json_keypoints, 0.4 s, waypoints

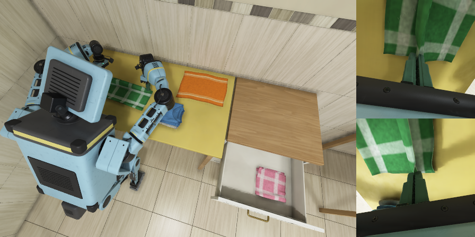R 561 -165 877, -34 0 -94, 94 -5 -34, 2. L 573 188 875, -35 -1 -94, -94 5 35, 3. Base. Camera -12 -561 1787, 41 13 -90, 29 -96 -1
{"right": {"points": [602.1, -164.5, 990.2, 551.1, -164.3, 881.0, 571.6, -165.5, 873.6]}, "left": {"points": [614.5, 188.7, 987.0, 562.0, 188.5, 878.5, 583.2, 187.4, 870.6]}, "base": [0.0, 0.0, 0.000]}

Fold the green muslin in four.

{"right": {"points": [604.7, -165.3, 986.1, 554.2, -165.7, 876.8, 573.5, -166.8, 869.8]}, "left": {"points": [618.3, 189.6, 983.0, 567.1, 189.6, 874.0, 585.8, 188.7, 867.0]}, "base": [-0.2, 0.0, 0.000]}
